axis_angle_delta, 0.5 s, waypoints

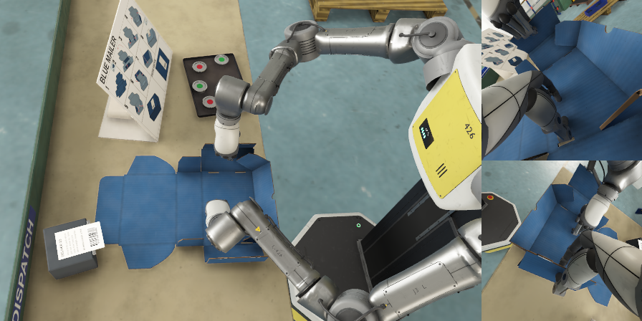R 576 -191 114, -6 -41 -91, 14 90 -41, 2, tips 16 30 122, 21 48 121, 7 49 68, -11 46 60. L 609 5 3, 1 0 -100, -5 100 0, 22, tips 15 -22 119, 18 -73 120, 7 -47 79, -11 -44 70. Base. Camera 725 492 1141, -15 -52 -84, -99 10 11

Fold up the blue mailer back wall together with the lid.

right position: 0.2 -4.2 2.8; rotation: 0.99 -0.14 0.04 13.6; gripper: 2.1; thumb: -0.1 -0.9 0.0; index: -0.3 2.2 0.3; middle: 0.0 -0.2 1.1; ring: 0.0 -0.2 0.9
left position: -0.1 0.0 -1.5; rotation: -0.72 0.57 0.41 0.5; gripper: 2.6; thumb: -0.1 -0.1 0.3; index: -0.2 -0.8 0.4; middle: 0.0 0.0 0.0; ring: 0.0 0.0 0.0
base: 0.0 0.0 0.0
